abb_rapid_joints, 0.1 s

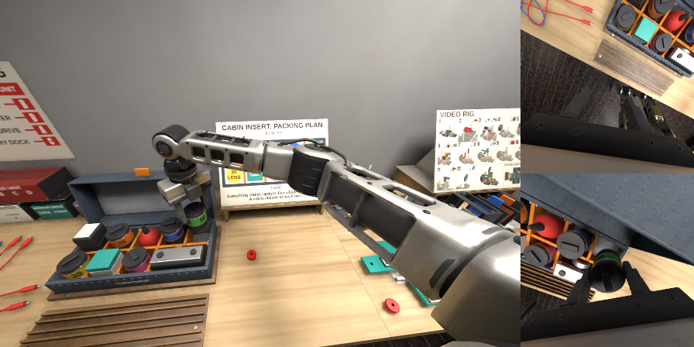R joints 82 2 -79 64 78 -96 35, 503 25 145, -1 0 -100, 43 -90 0, 55. L joints 89 81 -65 120 102 -111 42, 331 350 273, 0 0 -100, 0 -100 0, 62. Torso joints 465. Base. Head -20 34. Camera 123 -30 506, 77 -28 -57, -34 -94 0
T_ROB_R: MoveAbsJ [81.6,2.5,-79.1,64.4,78.2,-95.9,35.1], vmax, fine, tool0;
T_ROB_R: g_MoveTo 54.7;
T_ROB_L: MoveAbsJ [89.1,80.6,-65.2,119.9,102.3,-110.5,41.7], vmax, fine, tool0;
T_ROB_L: g_MoveTo 61.7;
Set_torso [465.2];
Set_base [0.0,0.0,0.0];
Set_head [-20.1,34.5];

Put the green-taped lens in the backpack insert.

T_ROB_R: MoveAbsJ [80.8,2.1,-79.5,63.9,77.4,-94.9,34.9], vmax, fine, tool0;
T_ROB_R: g_MoveTo 44.7;
T_ROB_L: MoveAbsJ [89.1,80.7,-65.2,120.0,102.3,-110.5,41.7], vmax, fine, tool0;
